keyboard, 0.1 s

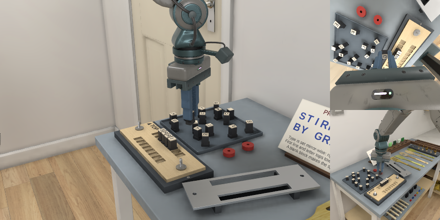R 41 344 783, 0 100 0, -55 0 -84, 14. Base. Camera 440, -2 39 92, 100 5 0

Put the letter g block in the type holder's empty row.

> a20 s8 e6 x14
